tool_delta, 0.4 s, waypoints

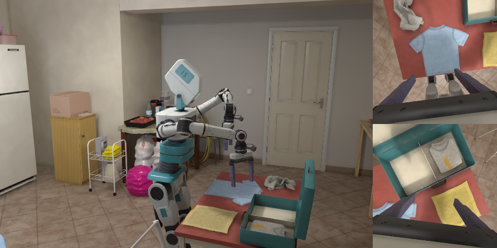R 311 685 1712, 7 99 -10, -82 0 -58, 125. L 284 604 2153, 0 100 0, -35 0 -94, 128. Base. Camera 895, 0 21 98, 100 0 0

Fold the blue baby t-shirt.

R434448522500493498451 L456571580500500499448 B500500500
